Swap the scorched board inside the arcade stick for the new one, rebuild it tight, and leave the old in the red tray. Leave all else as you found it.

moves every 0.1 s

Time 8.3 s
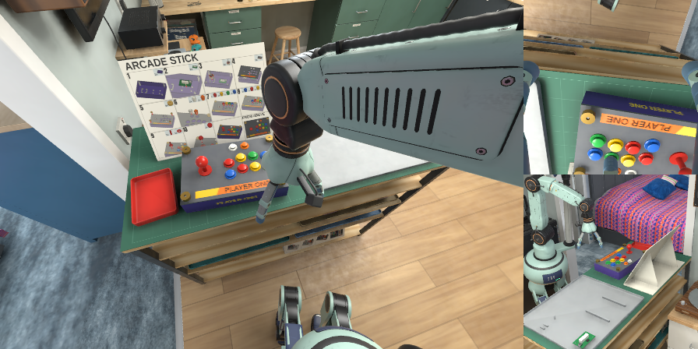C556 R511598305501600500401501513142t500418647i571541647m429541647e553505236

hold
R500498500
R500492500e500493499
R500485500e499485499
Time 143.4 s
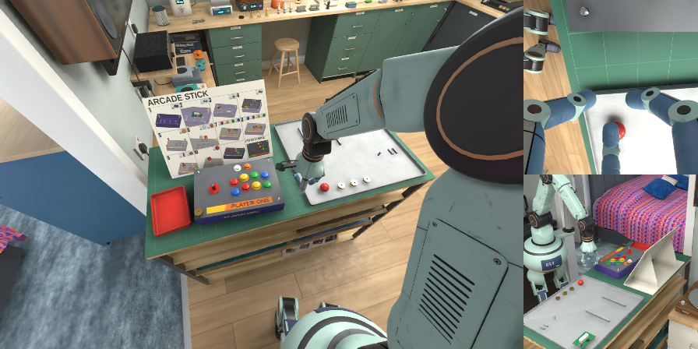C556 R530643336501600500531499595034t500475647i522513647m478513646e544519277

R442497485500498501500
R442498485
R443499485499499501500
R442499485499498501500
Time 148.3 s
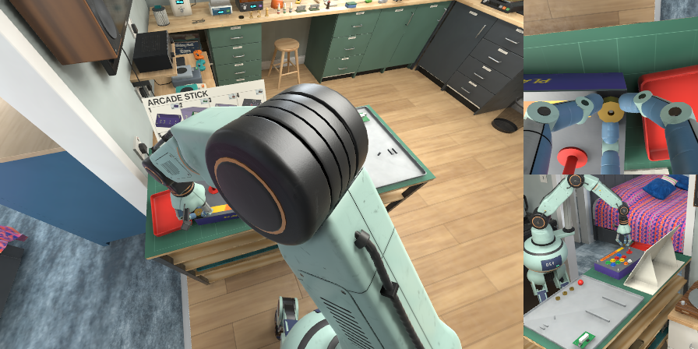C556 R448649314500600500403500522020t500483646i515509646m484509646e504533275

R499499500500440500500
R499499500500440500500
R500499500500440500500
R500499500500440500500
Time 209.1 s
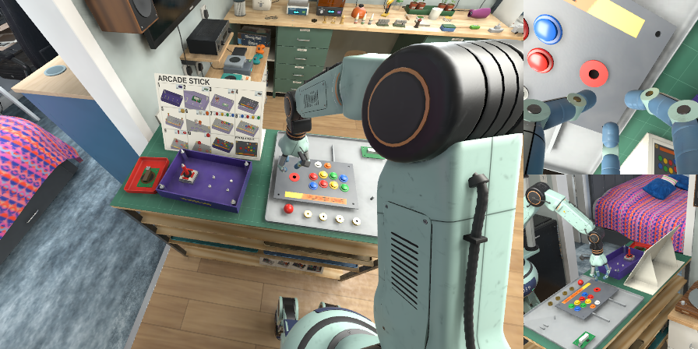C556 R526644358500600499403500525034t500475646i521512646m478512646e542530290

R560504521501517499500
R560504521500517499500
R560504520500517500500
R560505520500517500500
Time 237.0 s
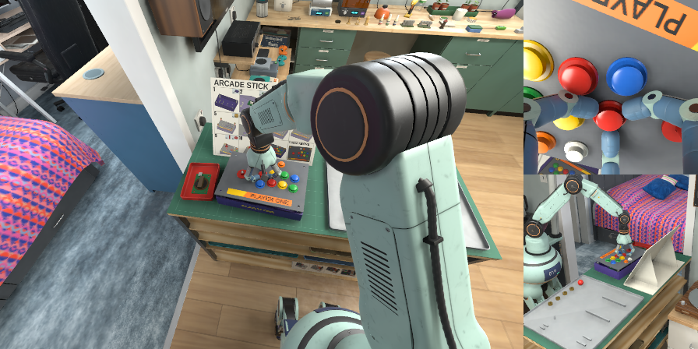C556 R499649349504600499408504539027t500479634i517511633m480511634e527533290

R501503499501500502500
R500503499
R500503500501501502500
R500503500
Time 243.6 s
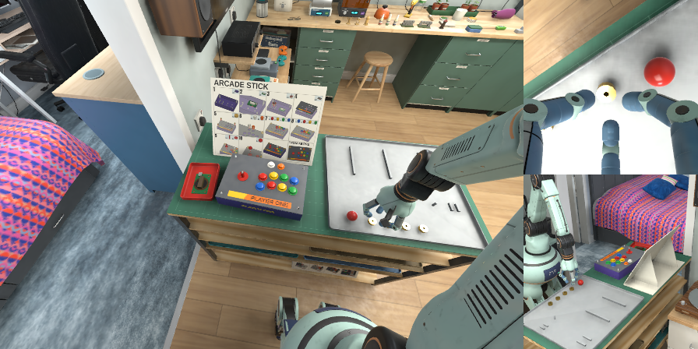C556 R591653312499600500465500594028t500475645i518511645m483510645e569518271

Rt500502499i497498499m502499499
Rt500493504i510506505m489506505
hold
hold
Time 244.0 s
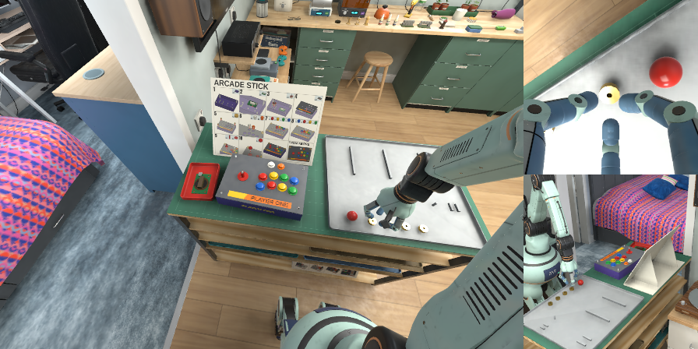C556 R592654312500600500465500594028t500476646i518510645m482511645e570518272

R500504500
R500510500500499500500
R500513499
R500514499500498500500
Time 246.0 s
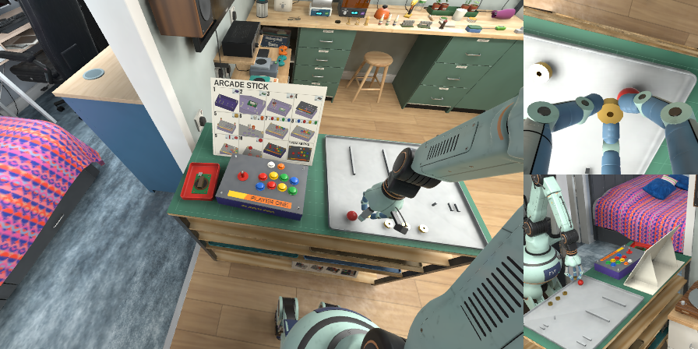C556 R580650313500600500405500532019t500483646i515509645m484510646e563515268

R445490506499446500500
R445490506500446501500
R446490505500447501500
R446490506500447501500
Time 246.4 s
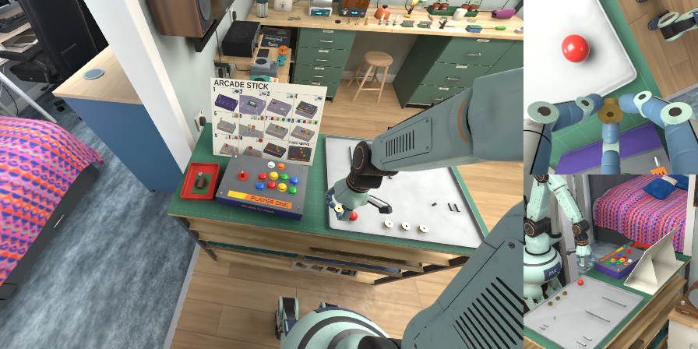C556 R556645316501600500411501454019t500483646i515509645m484510646e554512265

R445491506500446501500
R449492506500446501500
R455493505500446501500
R466495503499454501500i487491493m514490492
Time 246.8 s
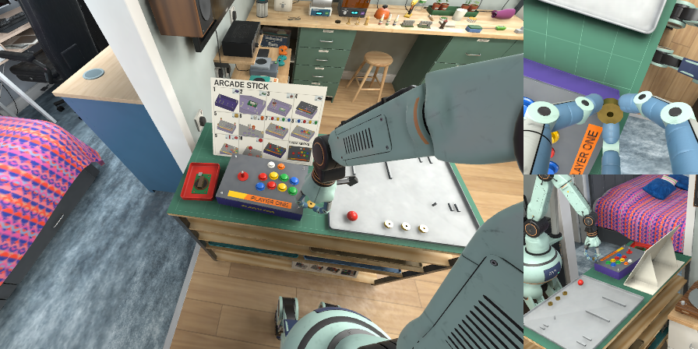C556 R535642318501600500472501404019t500483646i515509645m484510646e547512264

R476497502499464501500
R487499502500479501500
R495500501500492501500
hold
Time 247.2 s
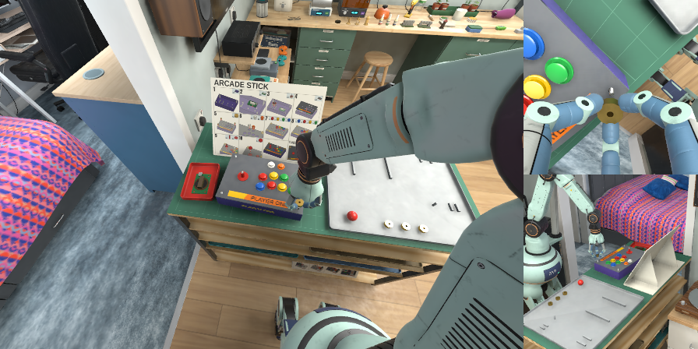C556 R528641318501600500508500400019t500483646i515509646m484509646e545513265

hold
hold
R501502500
R501504500
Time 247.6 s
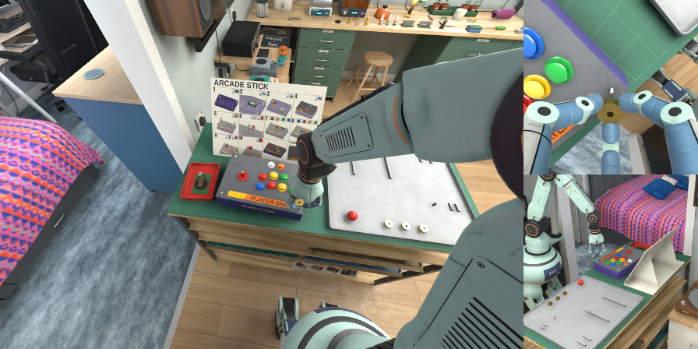C556 R528641318501600500508500400019t500483646i515509646m484509646e545513265

R501506500
R501506500
R501506500
R500505500
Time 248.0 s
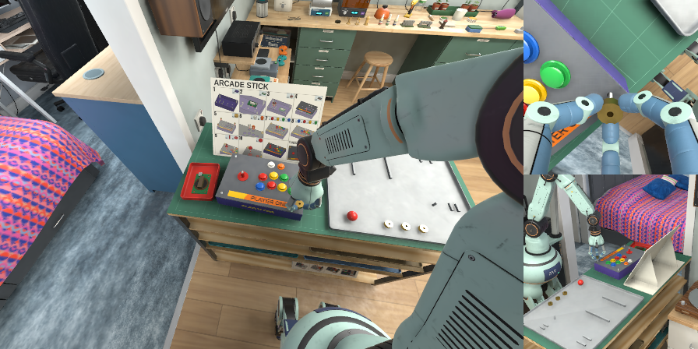C556 R529644318500600500508500400019t500483646i515509646m484509646e545514267

R500505500
R500506500
R500506500
R500505500
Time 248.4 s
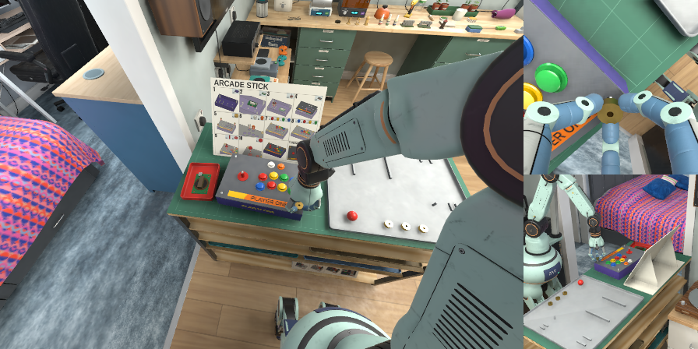C556 R529646318500600500508500400019t500483646i515509646m484509646e544515269

R500504500
R500504500
R500504500
R500504500
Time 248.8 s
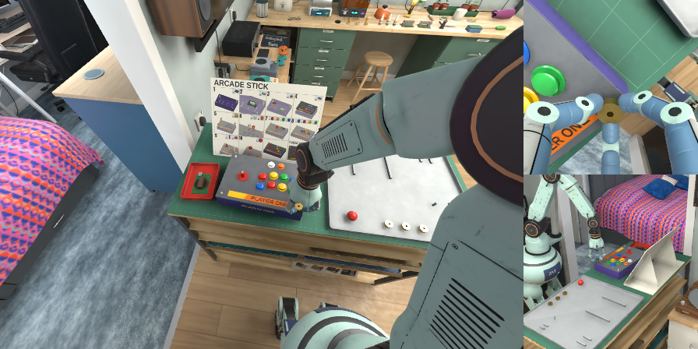C556 R529648318500600500508500400019t500483646i515509646m484509646e544515270

R500503500
R500500500
hold
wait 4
R500500500500525500500
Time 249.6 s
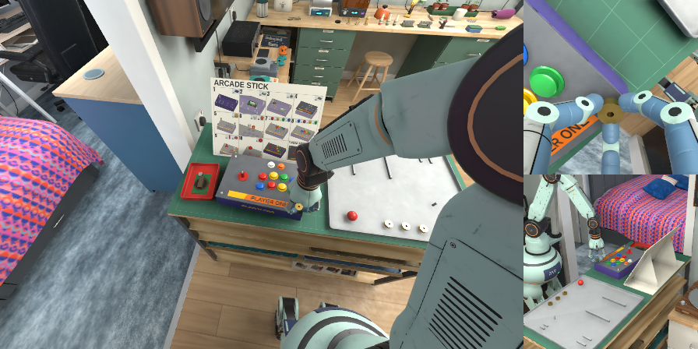C556 R529648318500600500508500400019t500483646i515509646m484509646e544515270

R500500499500549500500
R500500500500559500500
R500500500500560500500
R500500500500560500500
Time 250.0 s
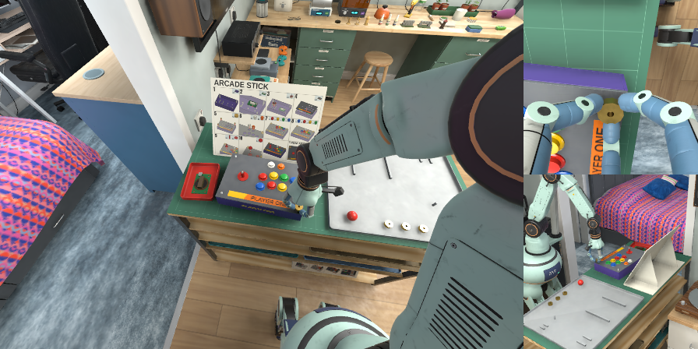C556 R529648318500600500433500426019t500483646i515508646m484510646e544515270

R500500500500559500500
R500500500500560500500m514489492
R500500500500560500500
R500500501500559500500
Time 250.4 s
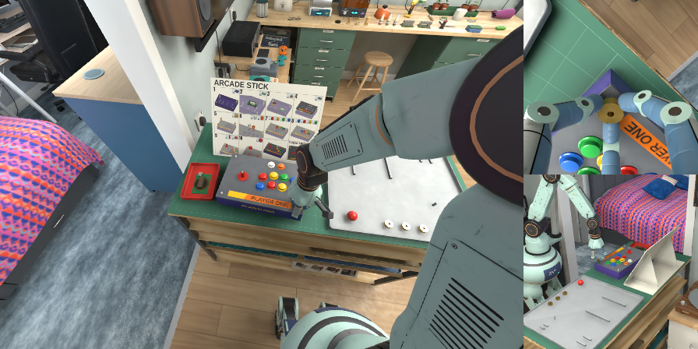C556 R529648318500600500400500506019t500483646i516508646m484510646e544515270

R500500501500559500500
R501500500500560500500
R501500500500560500500
R501500500500560500500i485492492m513488492
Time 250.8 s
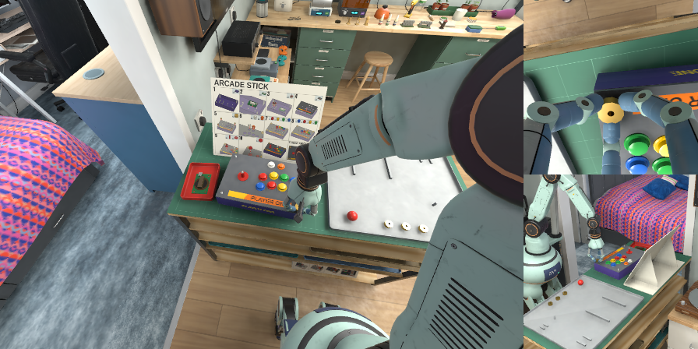C556 R529648318501600500442500581019t500483646i516508646m485510646e544515270

R501500500500560500500
R501500500500560500500
R501500500500560500500
R501500500500560500500
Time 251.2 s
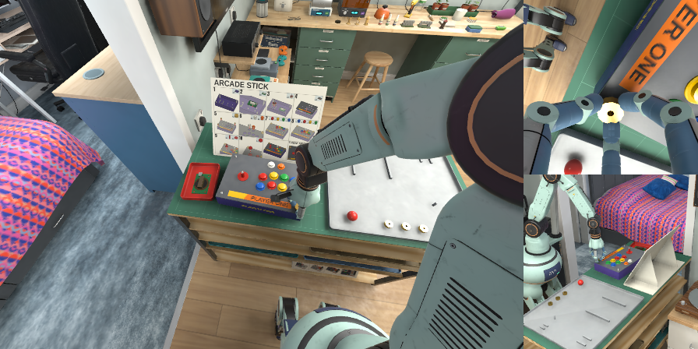C556 R528649318501600500527500596019t500483646i516508646m485510646e544515270

R501500500500560500500
R501500499500560500500
R501500499500560500500m512488492
R501500499500560500500
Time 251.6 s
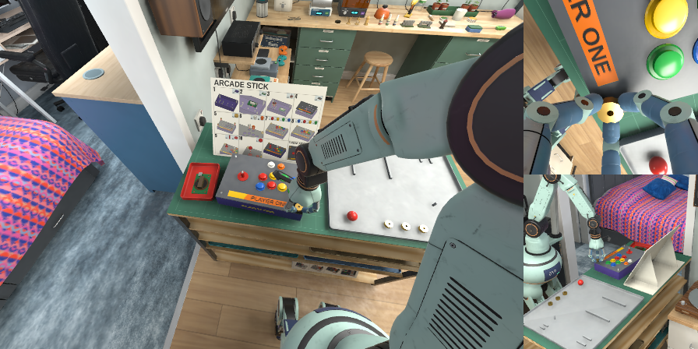C556 R529649318500600500592500539019t500482646i516508646m485509646e544515270

R501500499500560500500t500509496i489494494m509491494
R500500499500560500500t500503499i496498499m503497499
R500500499500553500500t500499500i501501500m499501500
R500500500500510500500t500497500i503502500m498502500
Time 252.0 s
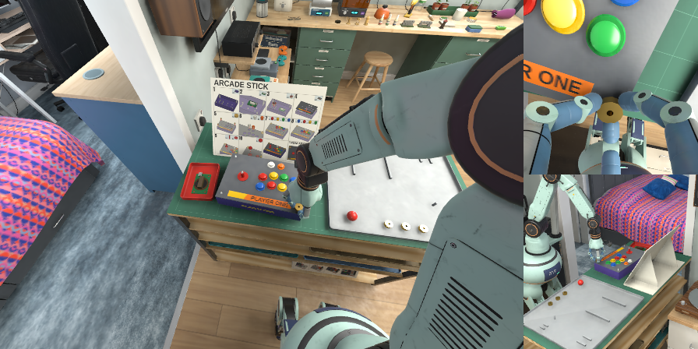C556 R529649318500600500590500456022t500481646i517508646m484510646e544515270

R500500500500465500500t500496500i504503500m496502500
R500500500500444500500t500495500i505503500m495503500
R500500500500440500500m496502500
R500500500500440500500i502502500
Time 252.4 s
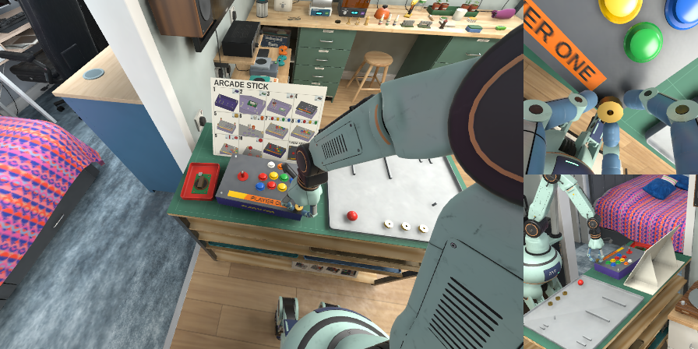C556 R529649318500600500598500522032t500476646i521511646m479512646e544515270

R500500500500440500500
R500500500500440500500
R500500500500441500500
R500500500500440500500
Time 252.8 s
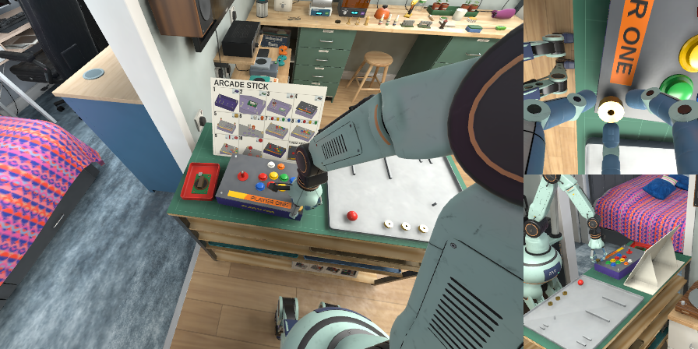C556 R529649318500600500544500590034t500475646i522513646m479513646e544515270

R500500500500440500500
R500500500500441500500
R500500500500440500500
R500500500500440500500
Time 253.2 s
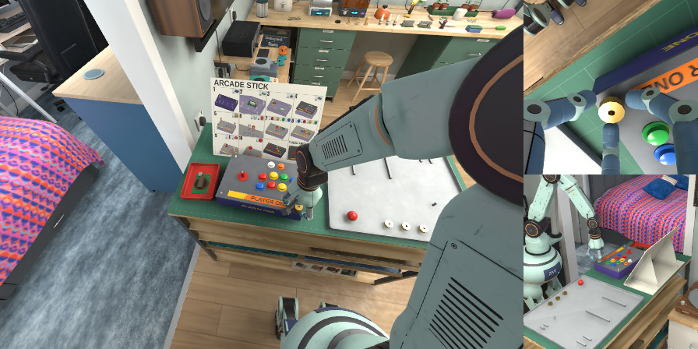C556 R529649318500600500457500590034t500475646i522513646m479513646e544515270

R500500500500440500500
R500500500500441500500
R500500500500441500500
R500500500500441500500
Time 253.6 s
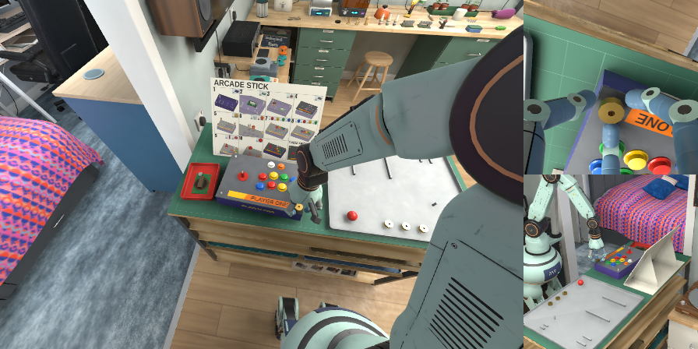C556 R529649318500600500403500523034t500475646i522513646m479513646e544515270

R500500500500440500500
R500500500500439499500
R500500500500440499500
R500500500500440500500
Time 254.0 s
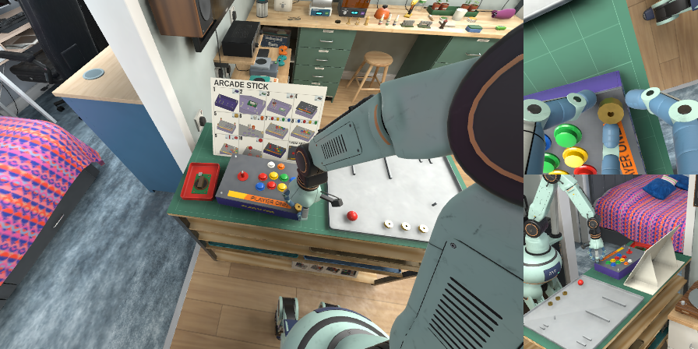C556 R529649318501600500421500438034t500475646i522513646m479513646e544515270

R500500500500440500500t500505500i496498500m503498500
R500499500500441500500
R500499500500444500500t500505500
R500500500500465500500t500504500i496498500m503498500
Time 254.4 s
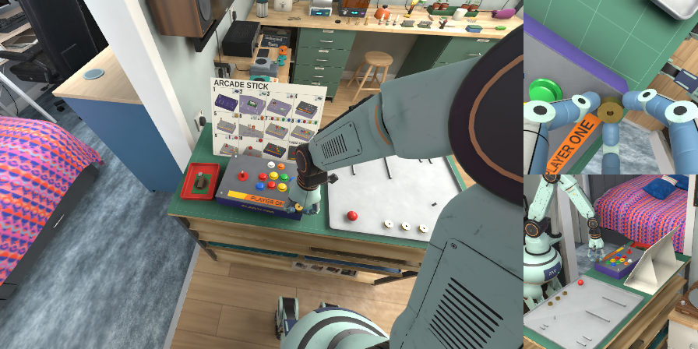C556 R529648318501600500497500400027t500480647i519511646m481511646e544515270

R500500500500487500500t500501500i496498500m503498500
Rt500499500m503498501
Rt500503499i498499499m502499499
R500500500500505500500t500507497i495497497m506497497
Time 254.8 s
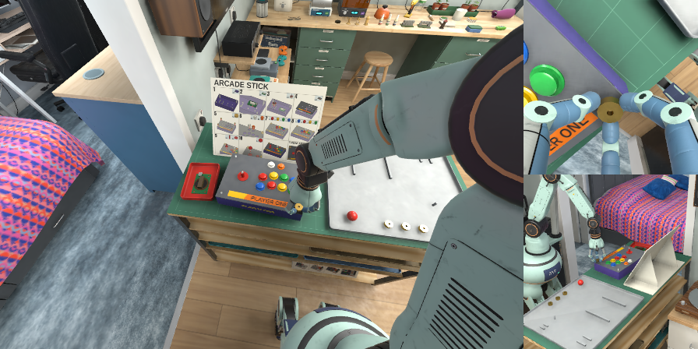C556 R529648318501600500508500400023t500480647i516509647m483510647e544515270

R500501500500525500500t500508497i494496496m507496496
R500500500500547500500t500508497i492496496m508495496
R500500499500558500500t500509497i491495496m508494496
R500500500500560500500t500510496i489495495m510493495
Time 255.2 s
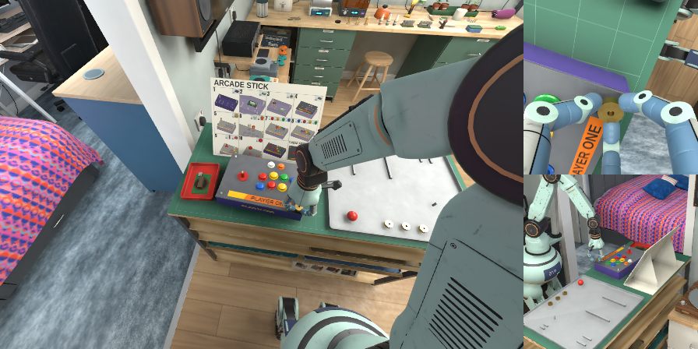C556 R529648318501600500452500412021t500482646i515508646m484510646e544515270

R500500500500561500500t500511495i487494494m511492494
R500500500500560500500t500512494i486493492m513491492
R500500500500560500500t500512494i485492492m514491492
R500500500500560500500
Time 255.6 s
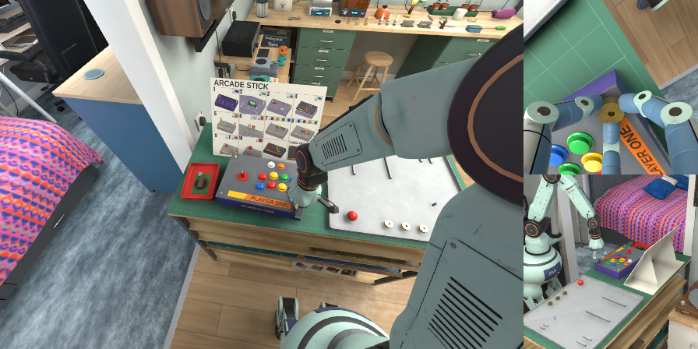C556 R529649318500600500401500483020t500483646i515509646m484510645e544515270

R500500500500559500500
R500500500500559500500
R500500500500560500500
R500500500500560500500
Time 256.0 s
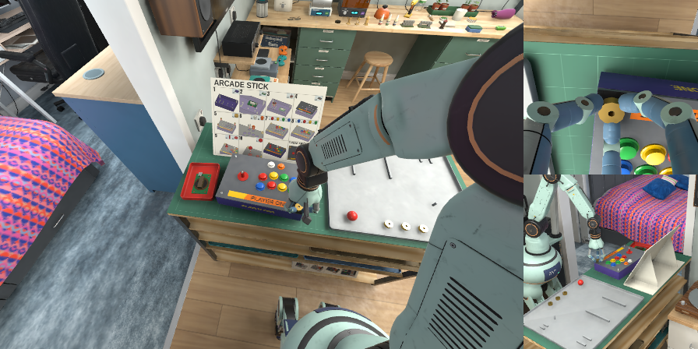C556 R529649318500600500425501566020t500483646i515509646m485510645e544515270

R500500500500561500500i484493492m513490493
R501500501500559500500
R501500501501559500500
R501500500501560500500
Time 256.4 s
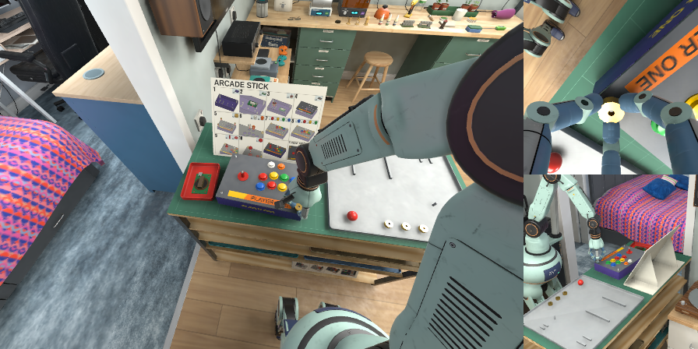C556 R529649318501600500505500600019t500482646i515509646m485509645e544515270

R501500500500560500500
R501500500500559500500
R501500500500560500500
R501500500500559500500
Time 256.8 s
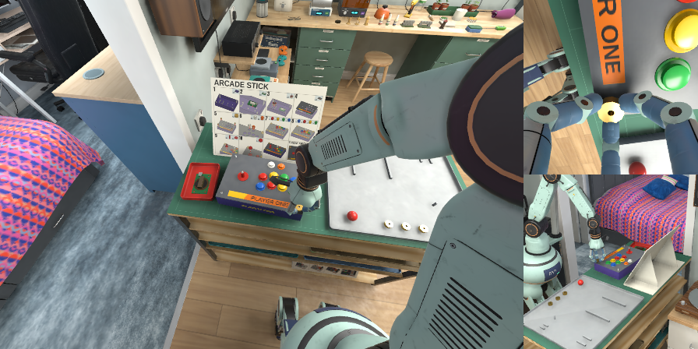C556 R529649318501600500581500558019t500482646i515509646m485509646e544515270

R501500500500560500500
R501500500500560500500t500510496i488495494m509494495
R501500500500559500500t500503499i496498499m503498499
R501500499500552500500t500499500i501501500m499501500
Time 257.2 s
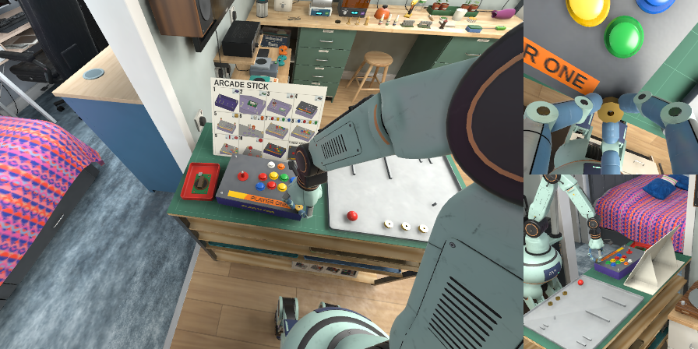C556 R529649318500600500596500473020t500482647i515509646m484509646e544516271

R501500499500511500500t500497500i503502500m498501500
R501500500500465500500t500496500i504503500m496502500
R500500500500444500500
R500500500500441500500t500497500i503502500
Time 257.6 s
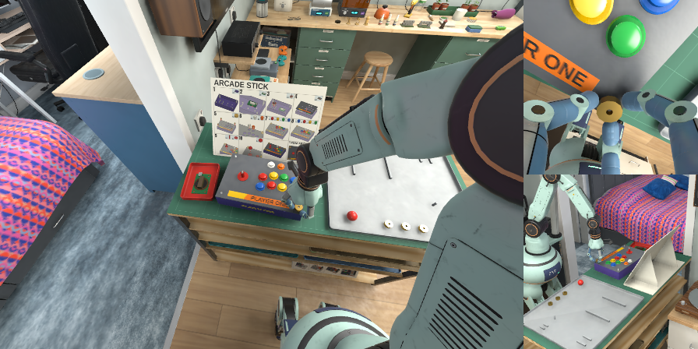C556 R529649318500600500600500499029t500477647i519511646m481511646e544515270

R500500500500440500500i502501500m498501500
R500500500500440500500
R500500500500440500500t500499500i502501501
R500500500500440500500m499501501
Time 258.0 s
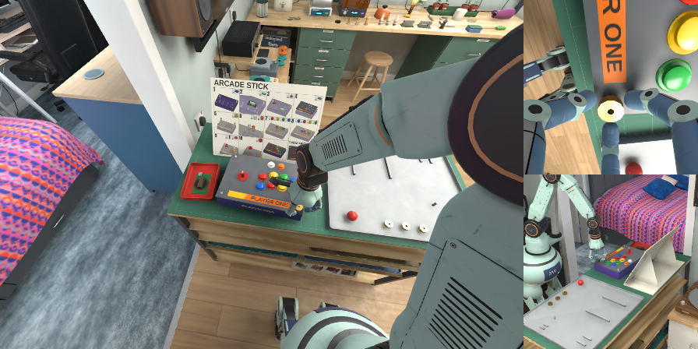C556 R529649318500600500563500577033t500475647i521512646m479512646e544515270

R500500500500439500500
R500500500500440500500
R500500500500441500500
R500500500500441500500
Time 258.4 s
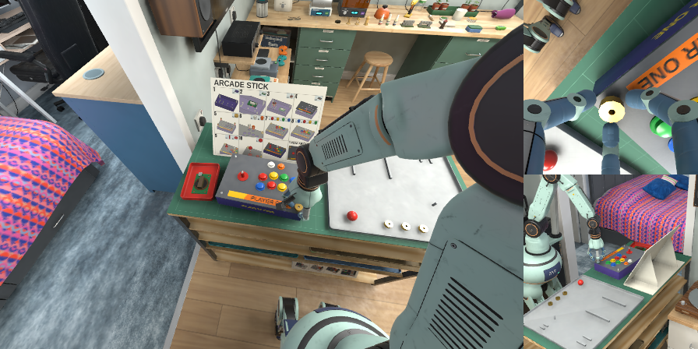C556 R529649318500600500478500598035t500475647i522513647m478513647e544515270

R500500500500440500500
R500500500500440500500
R500500500500441500500
R500500500500440500500
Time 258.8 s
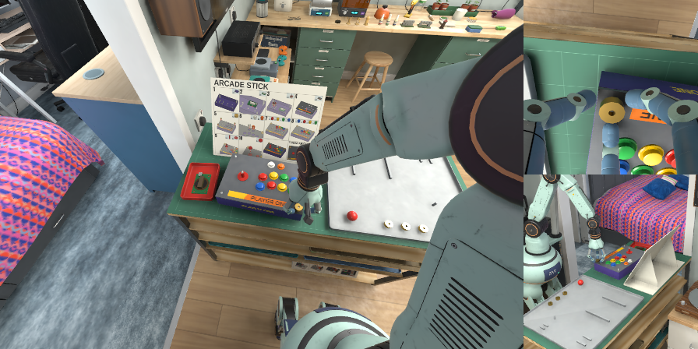C556 R529649318500600500410500544035t500475647i522513647m478513647e544515270

R500500500500440500500
R500500500500441499500
R500500500500440499500
R500500500500440500500
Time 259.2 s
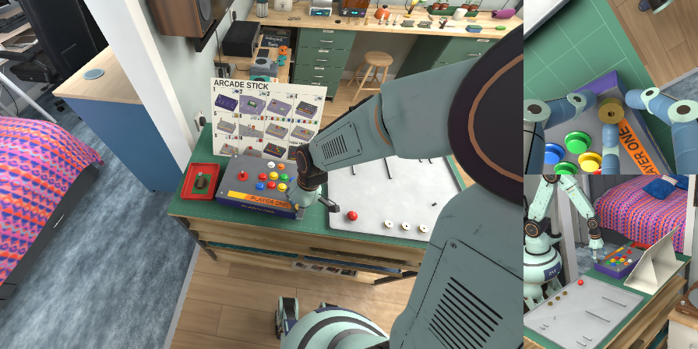C556 R529649318501600500410500457035t500475647i522513647m478513647e544515270

R500500500500440500500
R500500500500440500500t500505500i495497500m505497500
R500500500500441500500
R500500500500445500500t500505500i495497500m505497500
